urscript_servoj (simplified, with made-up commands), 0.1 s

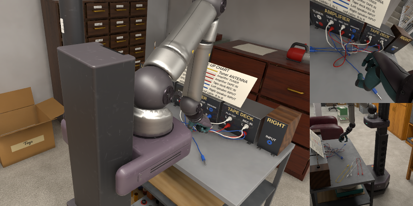R joints -12 57 1 126 5 -42 23, 457 112 80, 5 26 -96, 98 -19 0, 14, tips 17 27 106, 17 67 108, 6 43 74, -10 40 66, -21 39 59. Torso joints 820. Base. Camera -344 -416 697, 63 62 -46, 72 -69 6
servoj([-0.2068, 0.9948, 0.0242, 2.1910, 0.0866, -0.7416, 0.4053])
rq_move(219)
set_thumb([0.017, 0.027, 0.106])
set_index([0.017, 0.067, 0.108])
set_middle([0.006, 0.043, 0.074])
set_ring([-0.010, 0.040, 0.066])
set_little([-0.021, 0.039, 0.059])
set_torso([0.820])
set_base([0.000, 0.000, 0.0000])

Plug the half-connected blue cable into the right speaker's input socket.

servoj([0.0002, 0.9957, 0.0225, 2.2193, -0.4746, -0.7526, 0.3638])
rq_move(218)
set_thumb([0.017, 0.026, 0.106])
